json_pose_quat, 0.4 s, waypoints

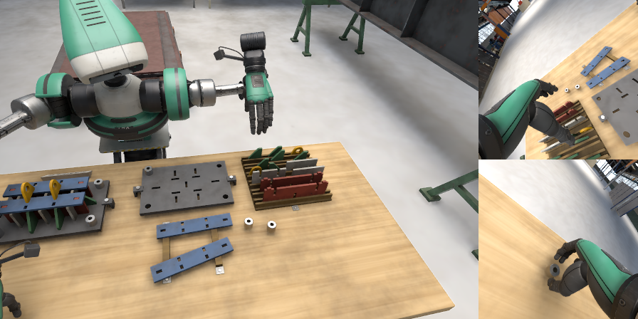R 737 -216 36, 0 -1 -100, 100 1 0, 42, tips 15 18 124, 23 76 125, 6 76 126, -10 40 66, -21 39 59. L 343 424 290, 0 0 -100, -100 0 0, 96, tips 15 12 123, 21 -106 124, 4 -106 125, -13 -107 122, -28 -104 102. Base. Camera 1045 230 794, -71 17 -68, 19 98 4
{"right": {"position": [0.737, -0.216, 0.036], "rotation": [0.002, 0.703, 0.711, -0.002], "gripper": 0.042, "thumb": [0.015, 0.018, 0.124], "index": [0.023, 0.076, 0.125], "middle": [0.006, 0.076, 0.126], "ring": [-0.010, 0.040, 0.066], "little": [-0.021, 0.039, 0.059]}, "left": {"position": [0.343, 0.424, 0.290], "rotation": [0.000, 0.707, -0.707, 0.000], "gripper": 0.096, "thumb": [0.015, 0.012, 0.123], "index": [0.021, -0.106, 0.124], "middle": [0.004, -0.106, 0.125], "ring": [-0.013, -0.107, 0.122], "little": [-0.028, -0.104, 0.102]}, "base": [0.000, 0.000, 0.000]}

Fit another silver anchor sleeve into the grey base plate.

{"right": {"position": [0.737, -0.216, 0.026], "rotation": [-0.001, 0.703, 0.711, 0.000], "gripper": 0.043, "thumb": [0.016, 0.017, 0.124], "middle": [0.006, 0.076, 0.125], "ring": [-0.010, 0.040, 0.065], "little": [-0.021, 0.039, 0.058]}}
